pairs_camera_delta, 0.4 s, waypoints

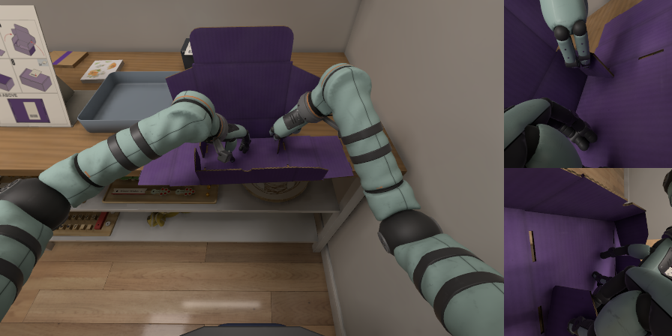R 76 -86 569, -3 7 100, -93 36 -5, 0, tips 17 34 103, 17 44 105, 4 36 102. L -37 -37 574, 0 61 80, -64 61 -47, 29, tips 13 -19 104, 17 -61 105, 4 -62 105. Base. Head 0 40. Camera 1286, 0 -61 -79

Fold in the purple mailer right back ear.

R: position x=-2 y=+3 z=+8 rotation rx=-0.7 ry=-0.1 rz=-0.2 thumb thumb_x=+2 thumb_y=+34 thumb_z=-22 index index_x=-2 index_y=-25 index_z=-15 middle middle_x=+1 middle_y=-8 middle_z=-5 | L: position x=-2 y=-1 z=-2 rotation rx=+0.0 ry=-0.1 rz=+0.6 grip=-1 thumb thumb_x=+0 thumb_y=+2 thumb_z=+1 index index_x=+1 index_y=+2 index_z=+0 middle middle_x=+0 middle_y=+0 middle_z=+1 | base forward=+0 left=+0 turn_left=+0.0
